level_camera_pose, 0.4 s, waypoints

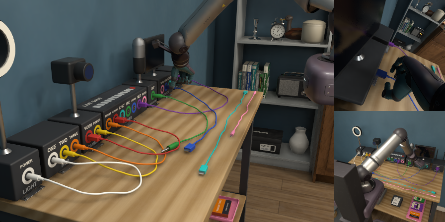R 35 357 1349, -22 97 10, 44 1 90, 17, tips 17 24 107, 17 69 107, 7 43 72, -10 40 65, -22 40 57. Base. Camera 1196, 0 32 95, 100 0 0
R509589587478597510544501590017t500500500i500500500m500500500r500500500l500500500 B500500500

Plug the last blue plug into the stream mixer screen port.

R514581549477597498494501600016t500501500m500500503l500500501
